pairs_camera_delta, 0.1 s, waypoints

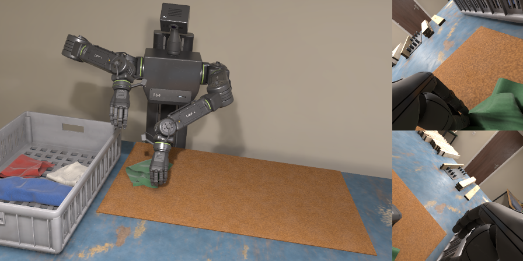R -253 -24 1389, -9 94 32, 10 33 -94, 38, tips 13 14 105, 18 65 105, 4 64 106, -11 65 103, -23 66 92. L -152 189 1447, -9 91 41, 9 -40 91, 0, tips 12 -30 104, 18 -42 105, 3 -42 105, -11 -38 103, -23 -40 92. Base. Camera 807, 10 -90 -41

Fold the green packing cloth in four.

R: position x=+1 y=+0 z=+0 rotation rx=+0.2 ry=-0.1 rz=+0.1 grip=-1 thumb thumb_x=+0 thumb_y=+0 thumb_z=+0 index index_x=+0 index_y=+0 index_z=+0 middle middle_x=+0 middle_y=+0 middle_z=+0 ring ring_x=+0 ring_y=+0 ring_z=+0 little little_x=+0 little_y=+0 little_z=+0 | L: position x=+21 y=-23 z=-5 rotation rx=+0.4 ry=-0.2 rz=+0.2 thumb thumb_x=+3 thumb_y=-24 thumb_z=-10 index index_x=-1 index_y=+12 index_z=-5 middle middle_x=+1 middle_y=+7 middle_z=-3 ring ring_x=+0 ring_y=-1 ring_z=+0 little little_x=+0 little_y=+0 little_z=+0 | base forward=+0 left=+0 turn_left=+0.0
